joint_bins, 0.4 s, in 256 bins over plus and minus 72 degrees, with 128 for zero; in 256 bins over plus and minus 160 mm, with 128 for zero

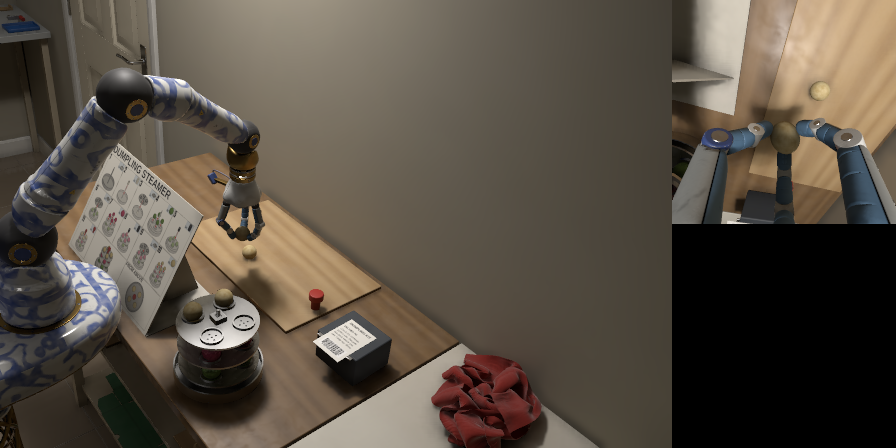R joints 23 31 28 99 -17 54 24, 531 -18 997, 1 0 -100, 98 -21 1, 31, tips 0 -23 146, 21 12 146, -21 13 146. Torso joints 577. Base. Camera -189 -1107 1861, 58 62 -53, 76 -64 9

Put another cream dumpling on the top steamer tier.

148 120 128 129 133 134 100 29 128 128 128 128 128 128 128 128 128 128 128 128 128
